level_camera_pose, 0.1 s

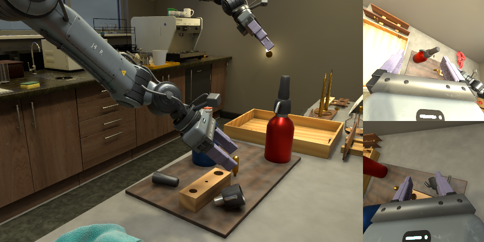R 117 293 679, 75 66 0, -18 20 -96, 59. L 297 46 1117, 50 63 -60, -49 -37 -79, 94. Base. Camera 432, 0 29 96, 100 0 0
R529573420575566500482520404059 L574511529550563440451463421094 B500500500

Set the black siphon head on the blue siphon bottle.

R530575416575567495489505401059
